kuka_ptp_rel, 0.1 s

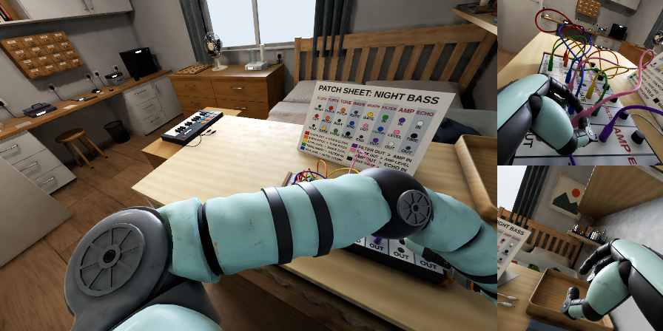R joints 35 70 -1 122 76 -55 62, 545 -240 1097, 44 52 -73, 84 5 55, 13, tips 14 22 91, 14 57 91, 5 37 62. L joints 109 -3 -120 55 -150 143 -16, 549 45 884, 74 48 -47, 54 -84 0, 1, tips 14 -29 90, 16 -46 92, 6 -38 52. Torso joints 200. Base. Head 50 34. Camera 145 65 1330, 43 64 -64, 75 -64 -14

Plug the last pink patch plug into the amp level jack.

R: GRIP(12.9)
L: PTP_REL {A1 0.05, A2 0.03, A3 0.02, A4 0.12, A5 0.02, A6 0.04, A7 0.04}
L: GRIP(0.0)
